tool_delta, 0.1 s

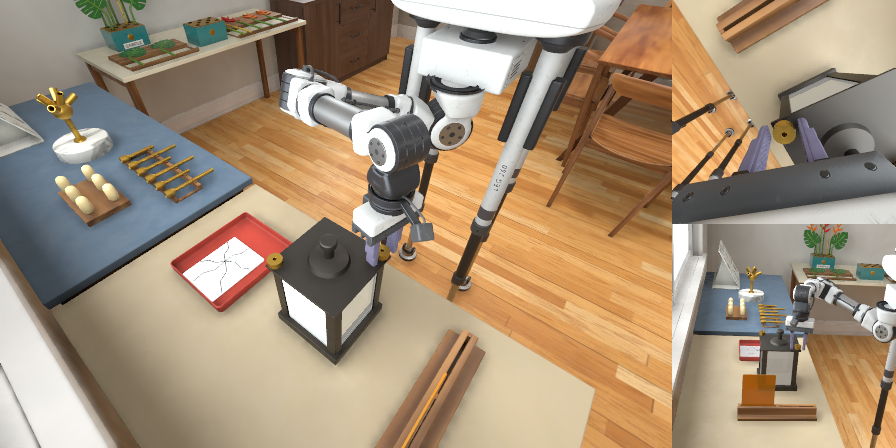R 81 458 379, 0 100 0, -79 0 -61, 38. Base. Camera 662, 0 71 70, 100 1 0

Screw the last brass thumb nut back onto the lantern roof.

R500500500500501435500 B500500500
